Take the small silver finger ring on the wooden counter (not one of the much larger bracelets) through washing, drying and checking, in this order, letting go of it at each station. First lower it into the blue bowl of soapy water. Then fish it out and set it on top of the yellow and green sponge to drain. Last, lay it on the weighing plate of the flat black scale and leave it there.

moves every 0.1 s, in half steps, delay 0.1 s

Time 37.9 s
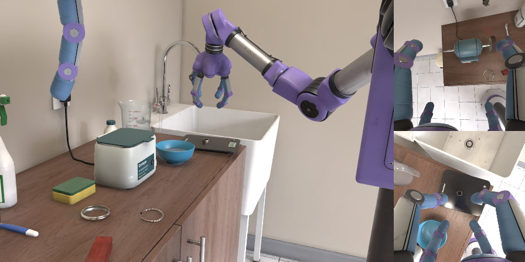C515 R519561599498594534574524438075t500453679i547500679m500547679r452500679 L444503348448585505475479594196t500610679i610500679m500390679r390500679

hold
hold
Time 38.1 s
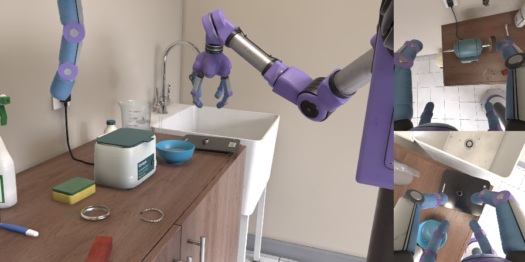C515 R519561599498594534574524438075t500453679i547500679m500547679r452500679 L444503348448585505475479594196t500610679i610500679m500390679r390500679

hold
hold
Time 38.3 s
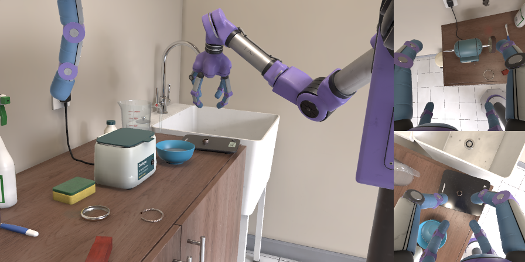C515 R519561599498594534574524438075t500453679i547500679m500547679r452500679 L444503348448585505475479594196t500610679i610500679m500390679r390500679

hold
hold
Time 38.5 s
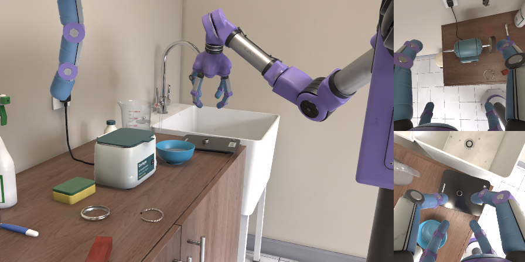C515 R519561599498594534574524438075t500453679i547500679m500547679r452500679 L444503348448585505475479594196t500610679i610500679m500390679r390500679

hold
hold
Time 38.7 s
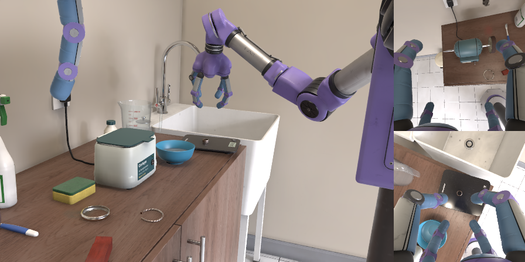C515 R519561599498594534574524438075t500453679i547500679m500547679r452500679 L444503348448585505475479594196t500610679i610500679m500390679r390500679

hold
hold
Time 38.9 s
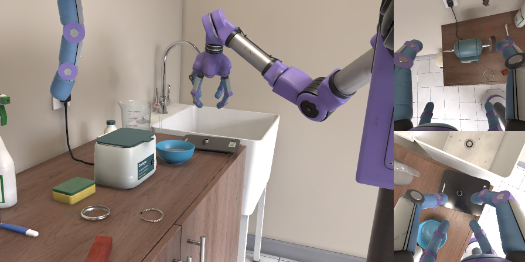C515 R519561599498594534574524438075t500453679i547500679m500547679r452500679 L444503348448585505475479594196t500610679i610500679m500390679r390500679

done
